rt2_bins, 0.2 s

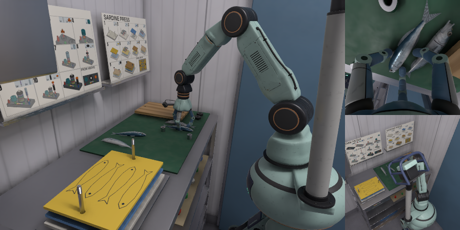R 426 -177 928, 0 0 -100, -2 -100 0, 52, tips 0 -34 147, 29 17 146, -29 17 147. Base. Camera 123 815 1381, 31 -88 -36, -94 -35 4

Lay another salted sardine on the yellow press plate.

0 128 128 123 128 128 128 162 128 128 128 128 128 128 128 128 128 128 128 128
